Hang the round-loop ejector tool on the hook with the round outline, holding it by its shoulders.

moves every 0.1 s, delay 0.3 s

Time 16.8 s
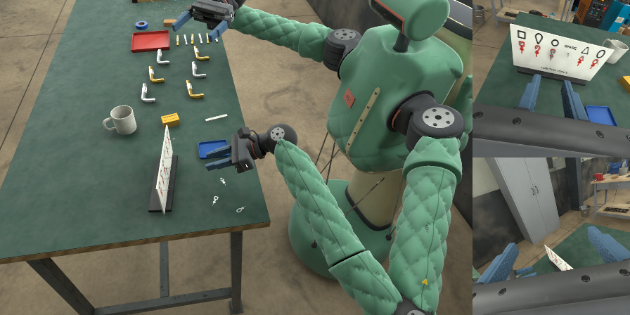C547 R472608465449514415414501552110e495662620 L481676411407538498498500600034e590683304

hold
hold
hold
hold
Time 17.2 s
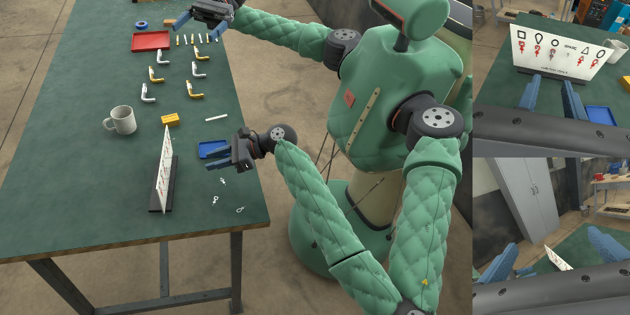C547 R472608465449514415414501552110e495662620 L481676411407538498498500600034e590683304

hold
hold
hold
hold
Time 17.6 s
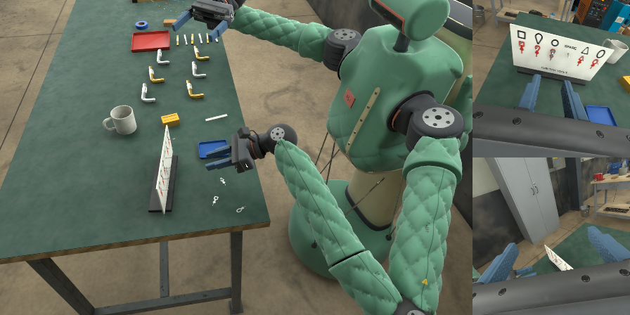C547 R472608465449514415414501552110e495662620 L481676411407538498498500600034e590683304

hold
hold
hold
hold
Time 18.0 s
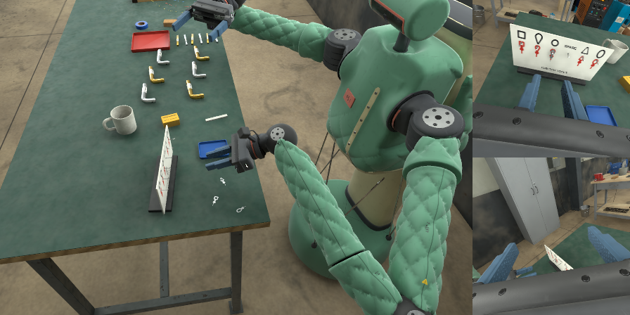C547 R472608465449514415414501552110e495662620 L481676411407538498498500600034e590683304

hold
hold
hold
hold
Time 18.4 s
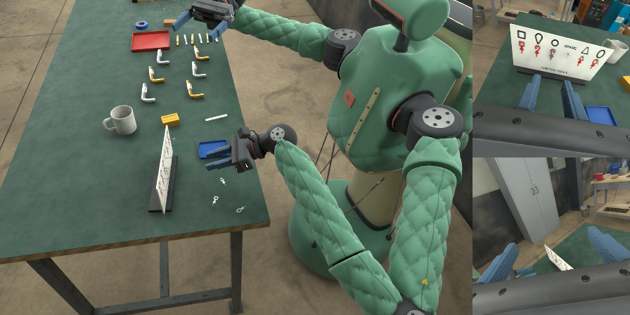C547 R472608465449514415414501552110e495662620 L481676411407538498498500600034e590683304

done
